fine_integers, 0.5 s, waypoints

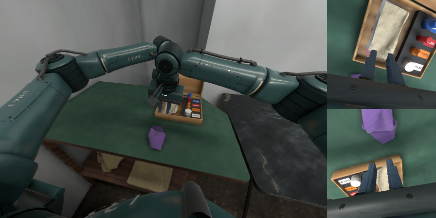R 443 90 129, 22 11 -97, -1 99 11, 20. L 574 101 130, 21 -7 -98, 12 -99 9, 20. Base. Head 13 39. Camera 113 19 406, 76 17 -63, 22 -98 0
44292,9002,12930,103,29113,1676,2007,57444,10073,12970,30399,1958,3153,2011,0,0,0,2197,6805

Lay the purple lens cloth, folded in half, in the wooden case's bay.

34201,9677,7768,-70,29855,516,2006,45054,12077,7729,30419,5914,9,2011,-9,2,3,2223,6805
